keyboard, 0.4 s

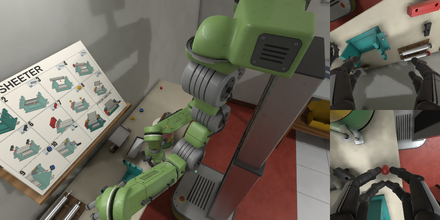R -62 852 463, -1 100 0, 81 0 -59, 17, tips 18 -15 147, 18 18 146, -18 7 147, -18 -6 147. L -219 683 239, -38 85 36, -77 -7 -64, 118, tips 19 67 147, 18 -67 147, -18 -67 147, -18 67 147. Base. Camera 1679, -1 70 71, 100 2 0

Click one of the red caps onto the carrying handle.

R> a3 r74 w14 q1 x17 thumb 0 14 -6 index 0 -20 -9 middle 0 -16 -10 ring 0 17 -11 L> x1
